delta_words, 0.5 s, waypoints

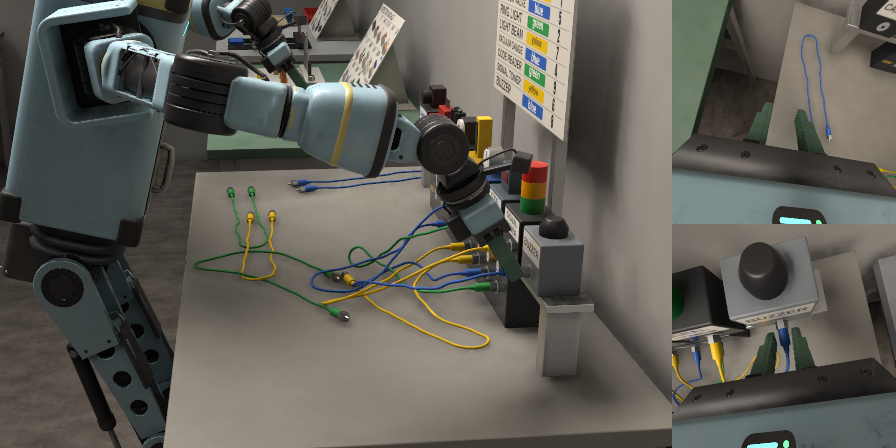R 242 505 1245, 52 85 5, 11 -1 -99, 22. L -71 453 2203, 56 83 6, 10 0 -99, 33. Base. Camera 649, 0 33 94, 100 0 0

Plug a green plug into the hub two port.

R left 12 up 16 near 1 tipaway 0 open 13 L right 0 B500500500
